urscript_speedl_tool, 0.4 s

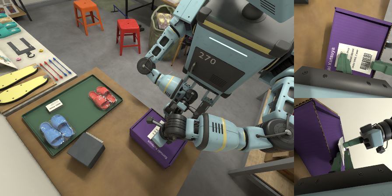R 182 620 284, -64 20 -74, -12 -98 -16, 10. L 122 625 213, -16 98 13, 66 1 75, 0. Base. Camera 1498, 10 81 58, 99 -12 0

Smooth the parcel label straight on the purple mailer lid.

speedl(in_tool([0.001, -0.004, -0.026, 0.00, 0.00, 0.00]), a=5) # right
rq_move(232) # right
speedl(in_tool([0.000, 0.000, 0.000, 0.00, 0.00, 0.00]), a=5) # left
rq_move(254) # left
set_base([0.000, 0.000, 0.000])
